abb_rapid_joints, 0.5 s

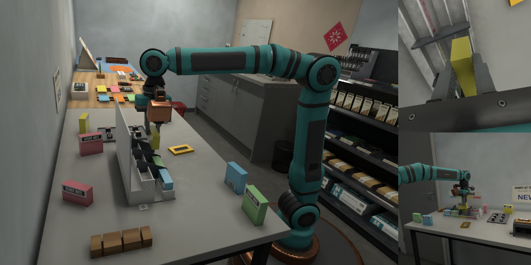R joints 10 5 92 3 84 -104, 697 -102 124, -1 6 -100, -100 -6 0, 23. Base. Camera 832 675 453, -34 -86 -38, -94 32 11
MoveAbsJ [10.3,4.9,91.7,3.3,84.2,-104.2], vmax, fine, tool0;
g_MoveTo 23.3;
Set_base [0.0,0.0,0.0];

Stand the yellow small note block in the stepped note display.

MoveAbsJ [10.2,4.9,92.9,3.4,83.0,-104.7], vmax, fine, tool0;
g_MoveTo 18.4;
